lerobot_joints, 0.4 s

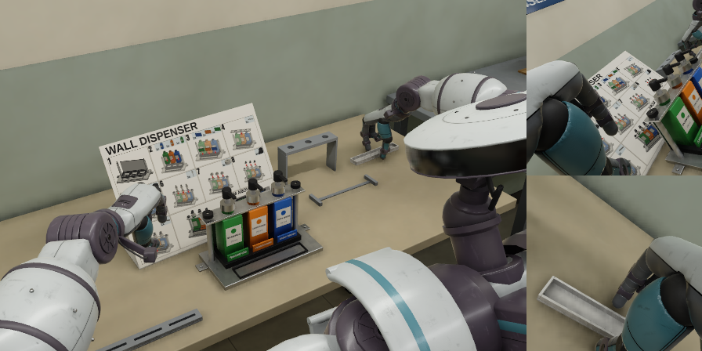R joints 125 51 -101 66 88 -44 10, 962 -447 821, -1 -1 -100, 99 13 -1, 26, tips 22 26 154, 22 90 155, 9 55 93. L joints 143 98 -104 130 102 -29 -12, 611 341 1014, 40 -31 -86, -68 53 -51, 19, tips 22 -31 153, 23 -85 155, 9 -54 93. Torso joints 317. Base. Camera -283 524 1671, 77 -36 -52, -43 -90 -2
{"right_j1.pos": 124.6, "right_j2.pos": 50.7, "right_j3.pos": -100.8, "right_j4.pos": 66.0, "right_j5.pos": 87.9, "right_j6.pos": -44.4, "right_j7.pos": 10.3, "right_grip.pos": 22, "right_thumb_x.pos": 21.6, "right_thumb_y.pos": 25.9, "right_thumb_z.pos": 153.6, "right_index_x.pos": 21.9, "right_index_y.pos": 90.3, "right_index_z.pos": 154.7, "right_middle_x.pos": 8.9, "right_middle_y.pos": 54.8, "right_middle_z.pos": 92.8, "left_j1.pos": 143.2, "left_j2.pos": 98.0, "left_j3.pos": -103.6, "left_j4.pos": 129.8, "left_j5.pos": 101.8, "left_j6.pos": -28.7, "left_j7.pos": -11.6, "left_grip.pos": 16, "left_thumb_x.pos": 21.5, "left_thumb_y.pos": -31.0, "left_thumb_z.pos": 152.9, "left_index_x.pos": 22.8, "left_index_y.pos": -85.3, "left_index_z.pos": 154.9, "left_middle_x.pos": 8.8, "left_middle_y.pos": -54.5, "left_middle_z.pos": 92.6, "t1.pos": 316.7, "forward.pos": 0.0, "left.pos": 0.0, "turn_left.pos": 0.0}

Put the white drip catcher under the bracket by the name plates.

{"right_j1.pos": 124.6, "right_j2.pos": 50.6, "right_j3.pos": -100.7, "right_j4.pos": 65.9, "right_j5.pos": 88.0, "right_j6.pos": -44.5, "right_j7.pos": 10.2, "right_grip.pos": 14, "right_thumb_x.pos": 21.6, "right_thumb_y.pos": 32.9, "right_thumb_z.pos": 153.6, "right_index_x.pos": 22.9, "right_index_y.pos": 85.3, "right_index_z.pos": 154.8, "right_middle_x.pos": 8.9, "right_middle_y.pos": 54.8, "right_middle_z.pos": 92.9, "left_j1.pos": 143.2, "left_j2.pos": 98.0, "left_j3.pos": -103.6, "left_j4.pos": 129.7, "left_j5.pos": 101.8, "left_j6.pos": -28.7, "left_j7.pos": -11.6, "left_grip.pos": 16, "left_thumb_x.pos": 21.9, "left_thumb_y.pos": -31.5, "left_thumb_z.pos": 153.0, "left_index_x.pos": 22.1, "left_index_y.pos": -85.2, "left_index_z.pos": 154.2, "left_middle_x.pos": 8.7, "left_middle_y.pos": -54.7, "left_middle_z.pos": 91.9, "t1.pos": 316.7, "forward.pos": 0.2, "left.pos": -0.1, "turn_left.pos": 0.0}
